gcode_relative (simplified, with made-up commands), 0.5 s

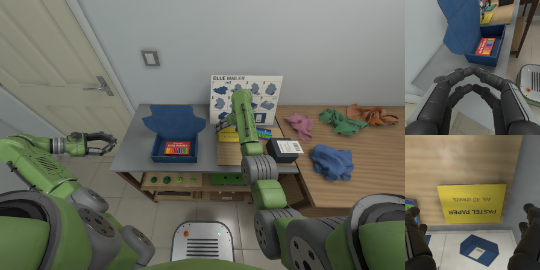R 620 -167 919, 10 0 -99, 0 100 0, 126, tips 18 -96 131, 18 94 133, -18 94 133, -18 -94 134. L 447 410 1035, 47 -67 -57, -88 -35 -32, 0, tips 18 8 146, 18 -5 146, -18 -6 146, -18 7 146. Base. Camera 107 2 1536, 61 0 -79, 1 -100 0

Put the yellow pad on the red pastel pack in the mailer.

T1 G91 G1 X7.0 Y-1.6 Z-37.8 A-0.2 B4.9 C-0.3 S126.1
T1 M100 (thumb) 0.0 5.9 4.7
T1 M100 (index) 0.0 -6.0 4.7
T1 M100 (middle) 0.0 -5.8 5.1
T1 M100 (ring) 0.0 5.9 5.2
T2 G91 G1 X0.9 Y0.1 Z-0.4
